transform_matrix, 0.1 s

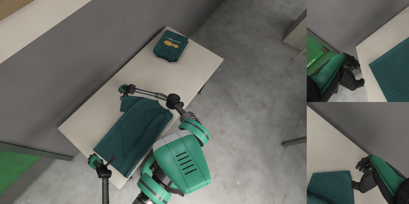R 689 -213 914, 0 0 -100, 100 -1 0, 42, tips 15 18 124, 21 75 125, 4 75 125, -13 76 121, -28 77 109. L 460 309 968, 21 0 -98, -98 -1 -21, 41, tips 15 -19 124, 21 -75 125, 4 -75 125, -13 -76 122, -28 -77 109. Base. Camera 87 143 2248, 24 -31 -92, -79 -62 0
right matrix: 0.010 1.000 -0.001 0.689 1.000 -0.010 0.003 -0.213 0.003 -0.001 -1.000 0.914; gripper: 0.042; thumb: 0.015 0.018 0.124; index: 0.021 0.075 0.125; middle: 0.004 0.075 0.125; ring: -0.013 0.076 0.121; little: -0.028 0.077 0.109
left matrix: 0.005 -0.977 0.212 0.460 -1.000 -0.006 -0.003 0.309 0.004 -0.212 -0.977 0.968; gripper: 0.041; thumb: 0.015 -0.019 0.124; index: 0.021 -0.075 0.125; middle: 0.004 -0.075 0.125; ring: -0.013 -0.076 0.122; little: -0.028 -0.077 0.109
base: 0.000 0.000 0.000

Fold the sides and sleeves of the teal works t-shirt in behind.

left matrix: 0.014 -0.980 0.200 0.469 -1.000 -0.015 -0.004 0.312 0.007 -0.200 -0.980 0.963
